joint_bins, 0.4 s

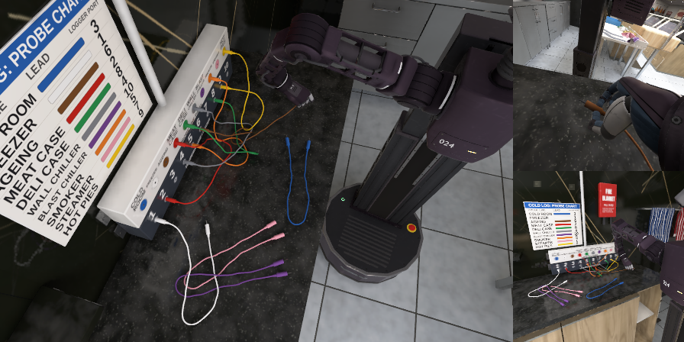R joints 145 57 102 96 11 66 7, 7 -469 65, -41 7 -91, 16 99 0, 2, tips 15 28 90, 16 48 91, 6 38 52, -8 36 47, -18 35 43. Torso joints 737. Base. Camera 758 -249 903, -43 -25 -87, -45 89 -3

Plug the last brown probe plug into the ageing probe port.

127 126 131 129 128 128 131 0 128 128 128 128 128 128 128 128 128 128 128 128 128 128 128 128 160 134 128
